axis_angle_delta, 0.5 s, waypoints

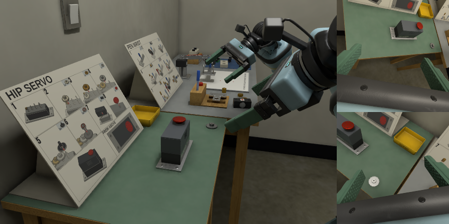R 435 -357 200, 78 26 -57, 51 -79 34, 110. L 433 161 266, 53 -54 -66, -50 -82 27, 110. Base. Camera 537 634 447, 7 -92 -38, -100 -8 0

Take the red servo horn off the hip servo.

right position: -0.1 0.2 0.1; rotation: -0.89 -0.41 -0.18 0.2
left position: -0.1 0.2 0.0; rotation: -0.90 -0.43 -0.01 0.2
base: -2.3 6.7 -3.4
